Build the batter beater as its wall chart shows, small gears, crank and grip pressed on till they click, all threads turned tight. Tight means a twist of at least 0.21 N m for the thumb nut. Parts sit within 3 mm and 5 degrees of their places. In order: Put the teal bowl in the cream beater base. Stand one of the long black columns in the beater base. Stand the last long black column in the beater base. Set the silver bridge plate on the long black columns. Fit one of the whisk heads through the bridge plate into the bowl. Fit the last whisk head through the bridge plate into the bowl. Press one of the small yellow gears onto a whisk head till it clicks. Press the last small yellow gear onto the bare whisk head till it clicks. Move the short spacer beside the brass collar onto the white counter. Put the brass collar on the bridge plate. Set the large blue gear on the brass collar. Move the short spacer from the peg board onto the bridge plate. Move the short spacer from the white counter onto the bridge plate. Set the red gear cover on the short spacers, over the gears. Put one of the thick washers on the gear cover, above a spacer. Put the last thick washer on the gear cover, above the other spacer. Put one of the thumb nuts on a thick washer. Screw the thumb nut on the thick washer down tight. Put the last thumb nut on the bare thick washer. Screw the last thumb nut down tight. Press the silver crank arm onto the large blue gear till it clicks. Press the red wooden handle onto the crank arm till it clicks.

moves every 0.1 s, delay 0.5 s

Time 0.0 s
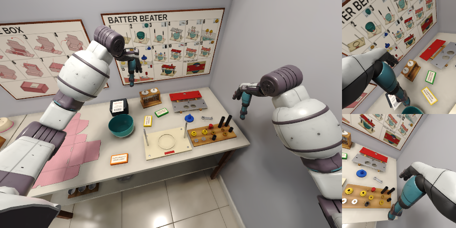C548 R590625367500600499512501599119t521486652i530630654m506630655e634629255 L455607412500600500487500401119t521513652i530370654m506370654e388611309

hold
B500502502
B501507509
B502513518
B502520526
B502526533
B503531539
B503533543
B503535546
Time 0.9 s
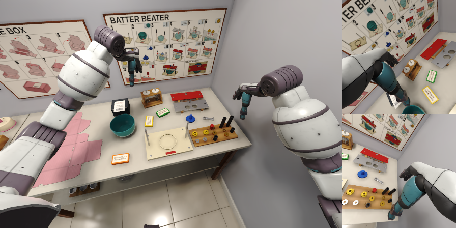C548 R590625367499600500512500599119t521486652i530630654m506630655e633629255 L454607412500600500487500401119t521513652i530370654m506370654e387611310

B503535546
B503534545
B503532542
B503529538
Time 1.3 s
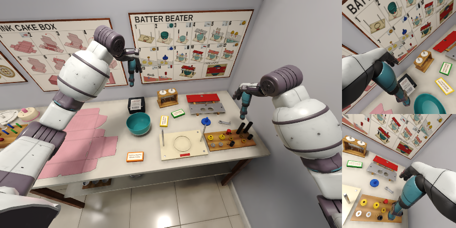C548 R590625367500600499512501599119t521486652i530630654m506630655e634629255 L454607412500600500488500401119t521513652i530370654m506370654e388611309

B502524531
B502518523
B501511515
hold
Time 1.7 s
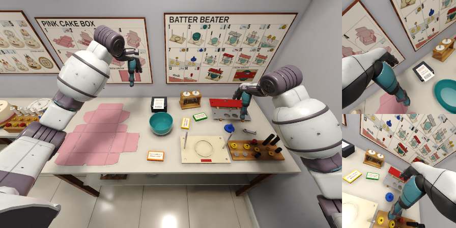C548 R590625367500600499512501599119t521486652i530630654m506630655e635629255 L455607412500600500487500401119t521513652i530370654m506370654e388611309

hold
hold
hold
hold
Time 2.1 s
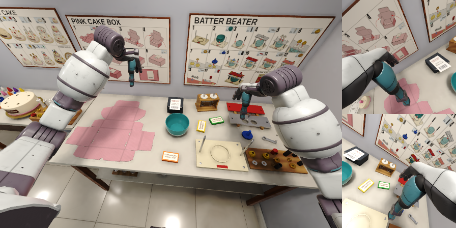C548 R591624367501600499512501599119t521486652i530630654m506630655e635629255 L455607412501600500487500401119t521513652i530370654m506370654e389611309

hold
Rt500499500i500502499
Rt500491496i500511495m500506497
Rt498482490i500525485m500514491
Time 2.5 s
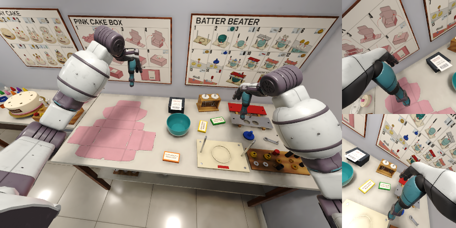C548 R590625367500600500512501599119t521486652i530630654m506630655e634629255 L454607412500600500487500401119t521513652i530370654m506370654e387611309

Rt500475484i500525481m500524483
Rt500478482m500523481
Rt501487489i500509490
R500500500t500495494i500504495m500507493 L500500500
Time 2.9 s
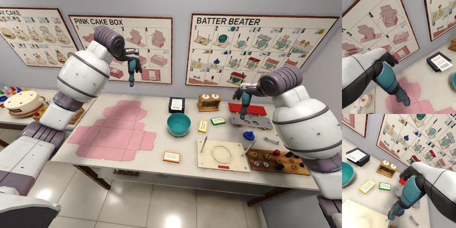C548 R590625367500600499512501599119t521484651i530633652m506632654e635629255 L455607412500600500487500401119t521513652i530370654m506370654e388611309

Rt500498497
Rt500499498
hold
R495502501500497500500
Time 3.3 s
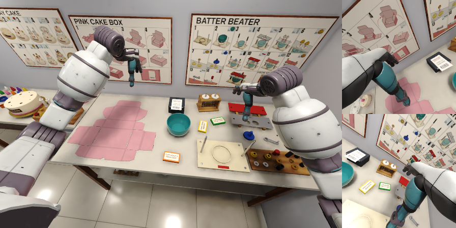C548 R590625367500600499512501599119t521457633i530658633m506658634e634629255 L455607412500600500487500401119t521513652i530370654m506370654e388611309

R488505502500494500500
R479509504500490500500
R473512505500486500500
R468514506500484500500
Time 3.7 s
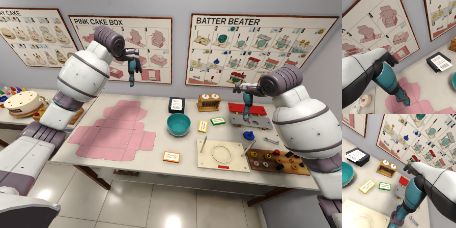C548 R590625367500600499512501599119t521455630i530659631m506660632e634629255 L455607412500600500487500401119t521513652i530370654m506370654e388611309

R466514507500482500500
R464515507500482500500
R465515506500482501500
R465516506500482501500
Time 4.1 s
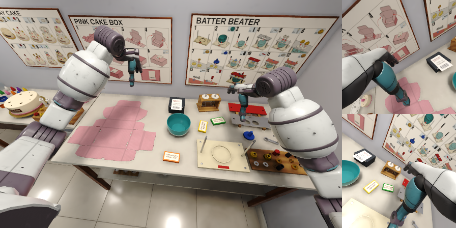C548 R582628368500600499498501600119t521455630i530659631m506660631e632630257 L455607412500600500487500401119t521513652i530370654m506370654e388611309

R465515506501482501500
R465515506501482501500
R464515506500482501500
R464516507500482501500
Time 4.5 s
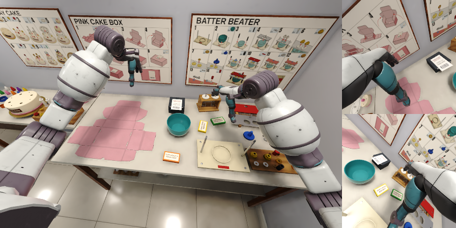C548 R568634371501600499472501596119t521455630i530659631m506660631e628632261 L455607412500600500487500401119t521513652i530370654m506370654e388611309

R465515507500482501500
R465515506500482500500
R465515506500482500500
R465515506500482501500
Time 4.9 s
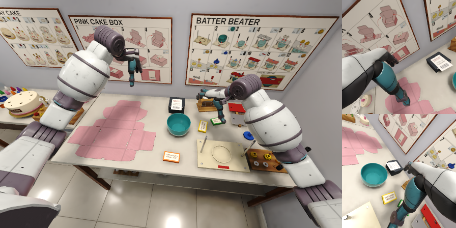C548 R553641374501600500448501585119t521455630i530659631m506660631e623633266 L455607412500600500487500401119t521513652i530370654m506370654e388611309

R465515506500482501500
R465514507500482501500
R466515506500483501500
R472516505500486500500
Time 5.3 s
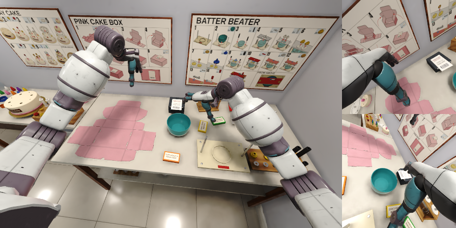C548 R538647377501600500427501568119t521455630i530659631m506660631e616633274 L455607412500600500487500401119t521513652i530370654m506370654e388611309

R479518504500489500500
R487518502
R495516501501498501500
R499512500
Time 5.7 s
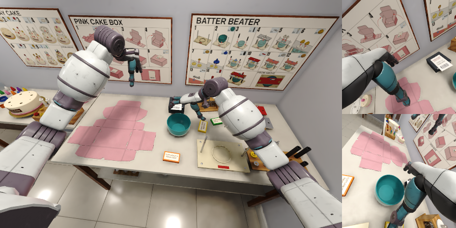C548 R523653379500600500411500546119t521455630i530659631m506660631e607633282 L455607412500600500487500401119t521513652i530370654m506370654e388611309

R500508500
R500505500500500500500
hold
hold
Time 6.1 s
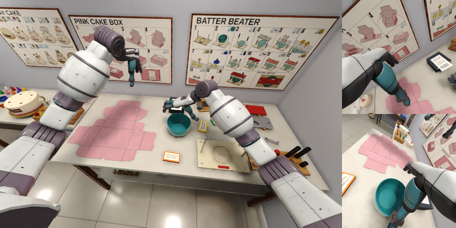C548 R517661380500600500407500537119t521455630i530659631m506660631e602634284 L455607412500600500487500401119t521513652i530370654m506370654e388611309

hold
hold
hold
hold
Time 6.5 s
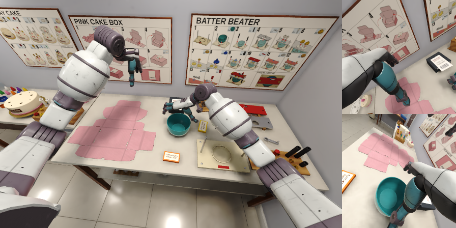C548 R517663381500600500407500537119t521455630i530659631m506660631e602635283 L455607412500600500487500401119t521513652i530370654m506370654e388611309

hold
hold
hold
R501500499
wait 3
R499507501
R499515502500499499500
R500520501
R501520501500500500500
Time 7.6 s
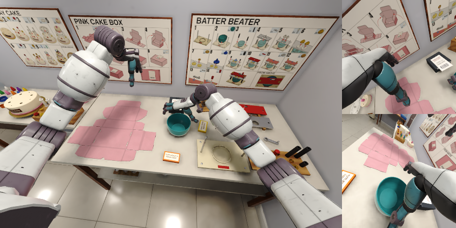C548 R517663380500600500407500537119t521455630i530659631m506660631e602635283 L455607412500600500487500401119t521513652i530370654m506370654e388611309

R501519500
R500517500
R500513500
R500510500
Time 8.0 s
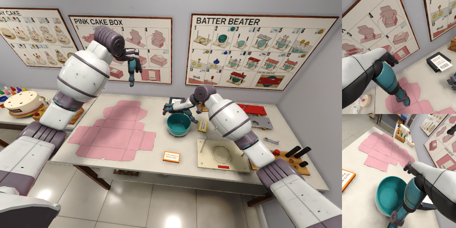C548 R517667381501600500407501536119t521455630i530659631m506660631e601636283 L455607412500600500487500401119t521513652i530370654m506370654e388611309

hold
hold
hold
hold
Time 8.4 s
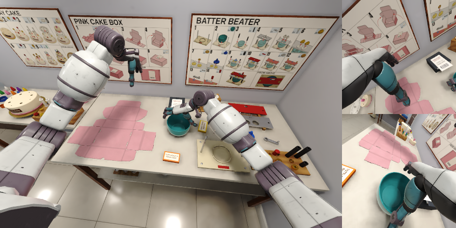C548 R517675381500600500407501536119t521455630i530659631m506660631e600638281 L455607412500600500487500401119t521513652i530370654m506370654e388611309

R500500501t500502502i500498502m500499502
R499500501t500506504i500495505m500495505
hold
Rt500505504i500495505m500494505
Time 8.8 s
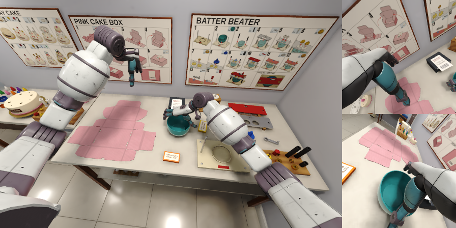C548 R517677381501600500407501536119t521455630i530659631m506660631e600638281 L455607412500600500487500401119t521513652i530370654m506370654e388611309

Rt500504506i500495505m500495505
Ri500495505m500495505
Rt500504504i500494505m500495504
Rt500504502i500493505m500494504
Ri500493505m500495504
